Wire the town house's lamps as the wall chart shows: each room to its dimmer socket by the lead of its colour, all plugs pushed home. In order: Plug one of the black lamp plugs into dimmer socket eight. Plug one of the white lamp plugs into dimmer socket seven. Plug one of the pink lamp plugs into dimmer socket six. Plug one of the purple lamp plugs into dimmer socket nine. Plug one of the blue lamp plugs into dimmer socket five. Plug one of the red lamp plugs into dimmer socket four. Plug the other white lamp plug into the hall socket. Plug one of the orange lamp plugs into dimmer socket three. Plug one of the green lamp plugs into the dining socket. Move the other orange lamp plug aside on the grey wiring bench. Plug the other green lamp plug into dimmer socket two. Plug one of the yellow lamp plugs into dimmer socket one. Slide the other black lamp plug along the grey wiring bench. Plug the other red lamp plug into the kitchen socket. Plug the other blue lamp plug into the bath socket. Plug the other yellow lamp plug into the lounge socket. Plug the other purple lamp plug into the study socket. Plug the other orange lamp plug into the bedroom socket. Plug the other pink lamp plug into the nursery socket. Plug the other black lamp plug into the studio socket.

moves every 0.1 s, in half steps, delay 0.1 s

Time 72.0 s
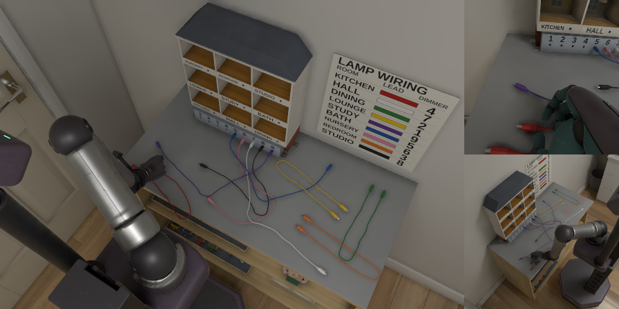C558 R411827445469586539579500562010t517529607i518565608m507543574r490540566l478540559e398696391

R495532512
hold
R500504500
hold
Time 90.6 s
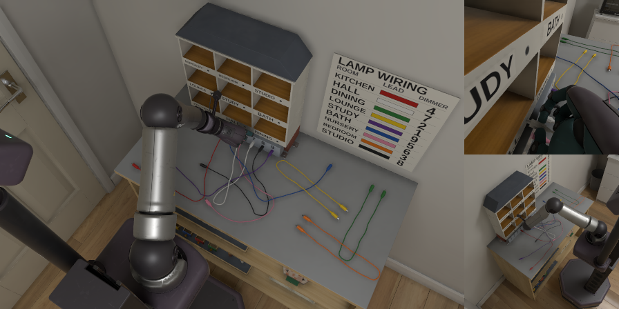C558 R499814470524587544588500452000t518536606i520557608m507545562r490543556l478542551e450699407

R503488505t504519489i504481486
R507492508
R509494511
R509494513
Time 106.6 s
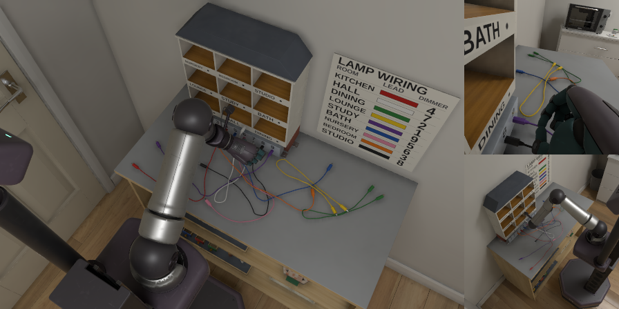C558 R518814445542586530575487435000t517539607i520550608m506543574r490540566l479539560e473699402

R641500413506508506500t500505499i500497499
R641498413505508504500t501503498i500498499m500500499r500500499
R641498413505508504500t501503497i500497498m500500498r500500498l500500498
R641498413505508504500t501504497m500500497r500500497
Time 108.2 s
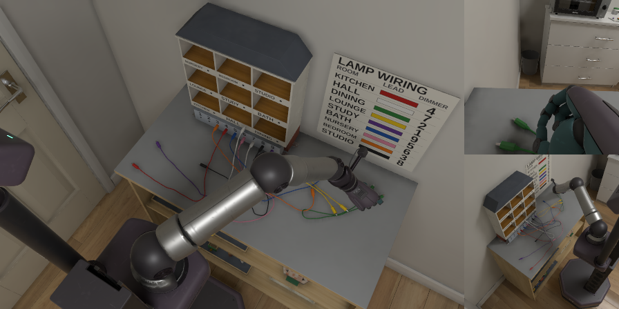C558 R609822405539587530561501421000t517540607i520551608m506545565r490542558l478542552e517718372

hold
hold
hold
hold
hold
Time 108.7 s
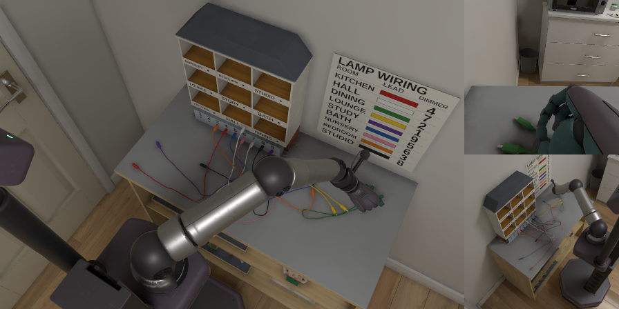C558 R609824405539587530560501420000t517540607i520551608m506545565r490542557l478542552e518720372

hold
R496498502
hold
hold
R497498499
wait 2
R505502502499490498500t501503498i500498498m500500501r500500501
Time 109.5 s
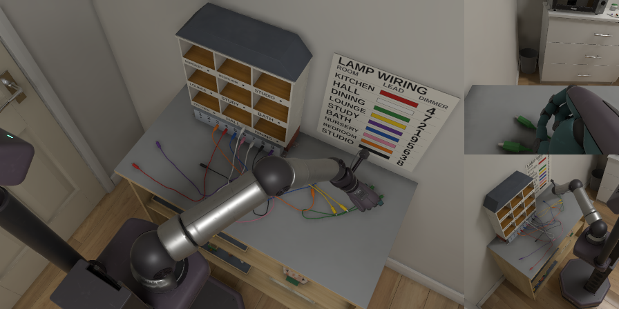C558 R609824405539587530560501420000t517540607i520551608m506545565r490542557l478542552e518720373

R513506502499480498500t500497500i499505500m500499504r500499504l501498502
R523512504500468500500t500490500i499513500m500500506l500499503e507510492
R529516507500462500500t500488501i498514501m500499505r500499507l501498506e513518486
R530518509500458500500t500490501i498510500m500500506l500499505
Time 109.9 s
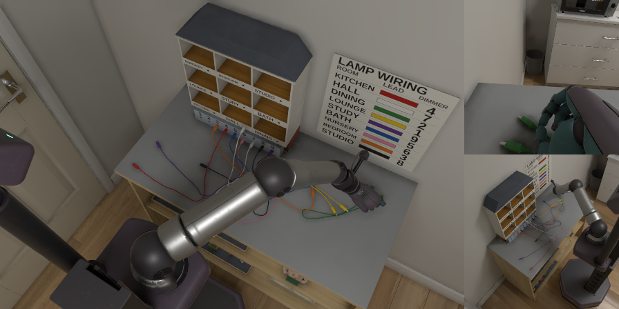C558 R611825406537587533567500426000t517537606i519556607m506544568r490541560l479540554e518721372

R529518507500460500500t500495500r500499503l500499504
R523524504502468499500r500500501
R514530504502480499500r500500501
R505524502
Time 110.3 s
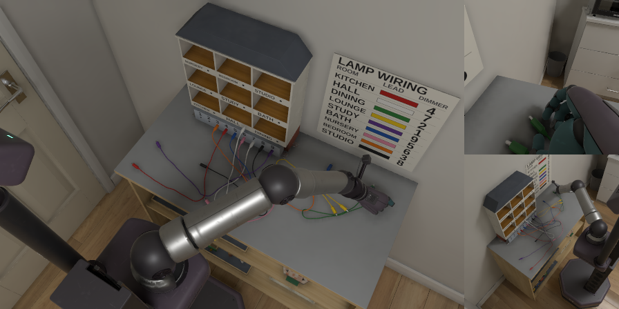C558 R616828408528587541582500443012t517527607i517566608m506544574r490540565l479539559e521724368

R501514502500496500500
hold
hold
R497502499
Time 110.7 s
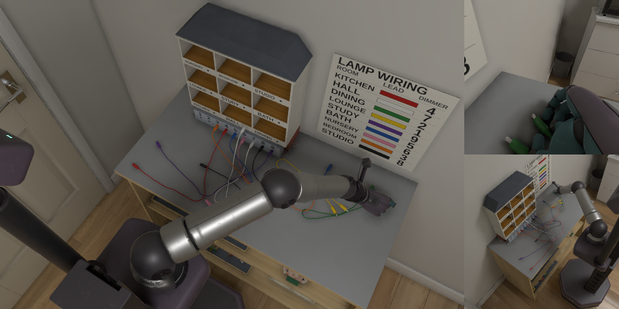C558 R617831408526587542585500447013t518527606i517566607m506544574r490540566l478539560e522727368

hold
hold
hold
hold
Rt499501500
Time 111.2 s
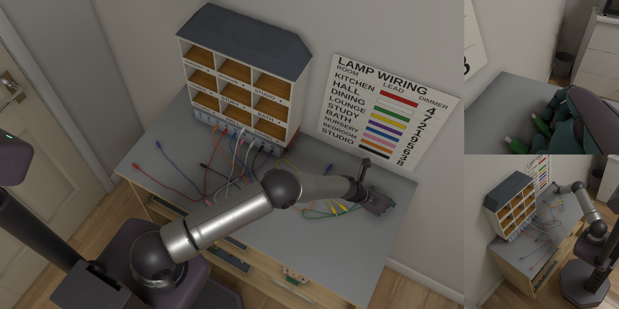C558 R617831408526587542585500447013t518527606i517566607m506544574r490540566l478539560e522727368

Ri500500501
hold
hold
hold
hold
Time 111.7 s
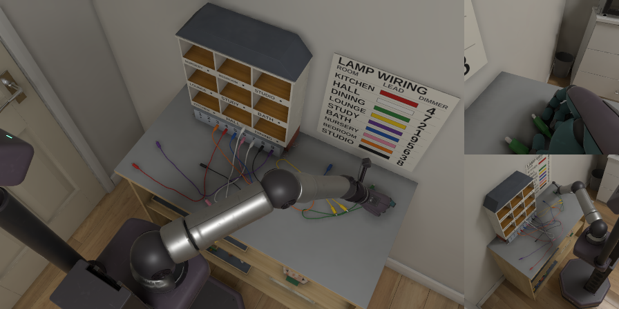C558 R617831408526587542585500447012t518527606i517566608m506544574r490540566l478539560e522727368

Ri500501500
Rt499501500
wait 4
Ri499500500
hold
Rt500505500i501495500
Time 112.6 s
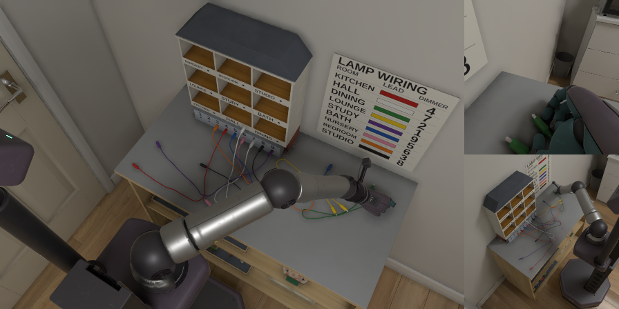C558 R617831408526587542585500447012t517528606i517567608m506544574r490540566l478539560e522727368

R497500499
Ri501495500
R499498498i500495500
Ri500495500
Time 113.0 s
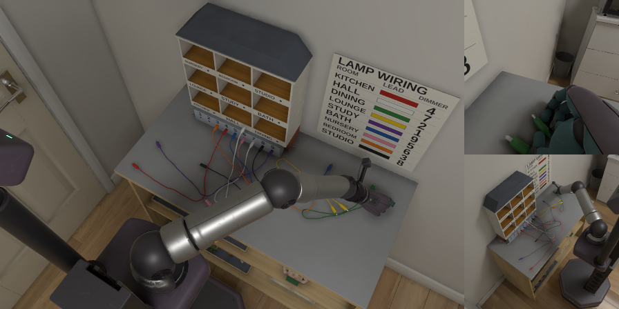C558 R617831408526587542585500447006t518531607i518561608m506544574r490540566l478539560e522727368

Rt499502500i500495500
Rt500501499i501498499
Rt501510495i502490494m500500498r500500498l500501498
Rt502517491i503484490m500500497r500500497l501500497
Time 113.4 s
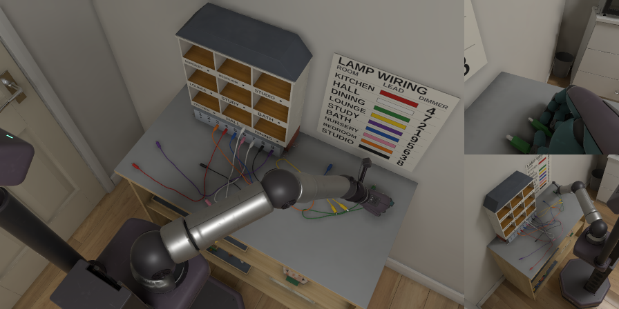C558 R617831408526587542584500446003t518532606i519557608m506544574r490540566l478539560e522727368

Rt502519490i503483489m500500497r500500497l501501497
Ri504483489m500500497r500500497l501501497
R497498499i503484489m500500497r500500497
Rt502513493i502487492m500500497r500500497l500500498
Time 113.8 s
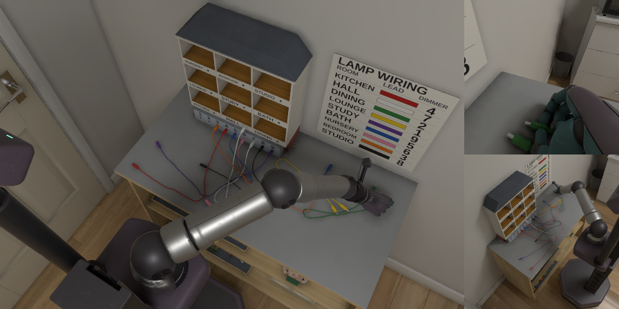C558 R617831408526587542584500446000t517535606i519556608m507544570r490540562l479540556e522727368

Rt502509496i502491495m500500497r500500497l500500498
Rt501509496m500500497l500500498
R498492501i501490495m500500497r500501497l500501498
R498478501m500500497l500501498
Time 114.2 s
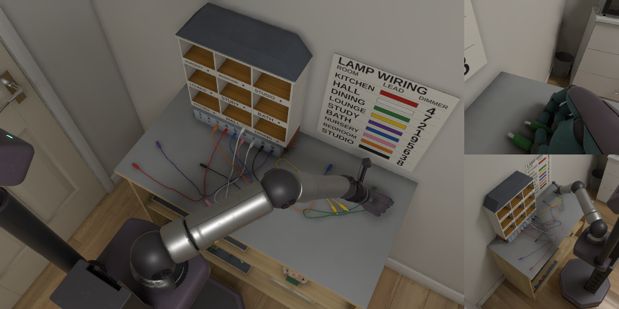C558 R617831408526587542584500446000t517535606i519556608m507544567r490540559l479540553e522727368

R497464499
R499454498m500501498r500501499l500501499
R498460496
hold
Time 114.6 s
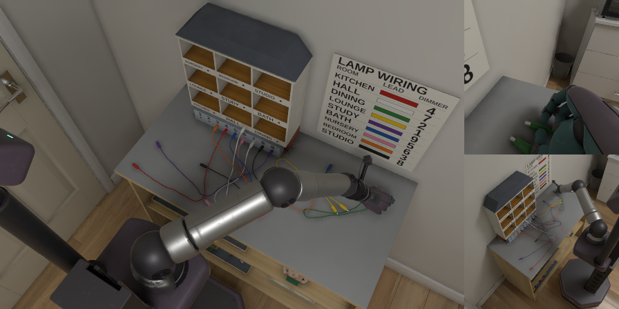C558 R617827408526587542584500446000t517535606i519556609m507544564r490541557l478541551e522724367

Rr499501499
hold
hold
R496468493
R493438483
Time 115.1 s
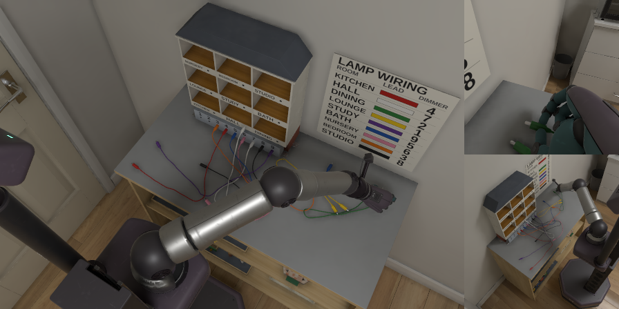C558 R617824408526587542584500446000t517535606i519556609m507545563r490543556l478542551e521721366

R479410470
R459402463
R427408456
R401422449t502511495i502489494
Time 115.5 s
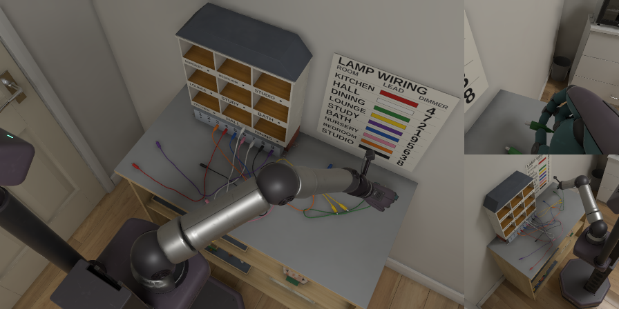C558 R614812404527587542584500446000t517535606i519556609m507545563r490543556l478542551e518710363

R374440446t502513493i502487492
R358454446t502515491i500485490
R349468453t504517490i498485489
R344478470500498500500t504518488i502483487
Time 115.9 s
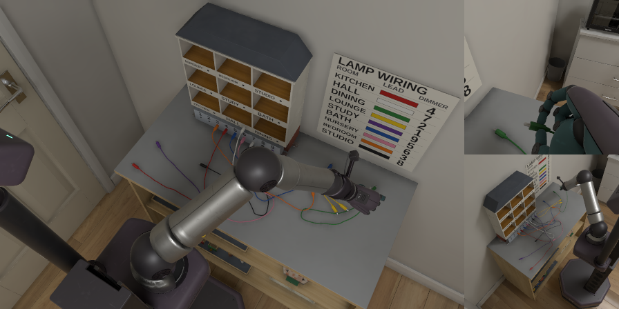C558 R593800395527587542584500446000t516535606i519556609m507545563r490543556l478542551e504686360

R347490504t504520488i504481486
R351504541
R362516574
R370526592
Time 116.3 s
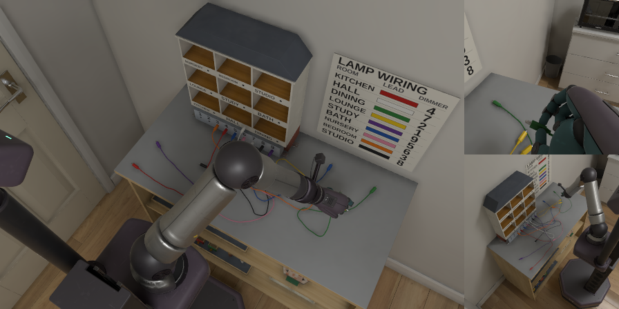C558 R568798396527586542585500447000t517535606i519556609m507545563r490543556l478542551e496679361

R378528602
R380530605t503516490i504484489m500500499r500501499e478522567
R382530604500498500500t502512494i502488493l500500499
R381530602t502509495i502490494
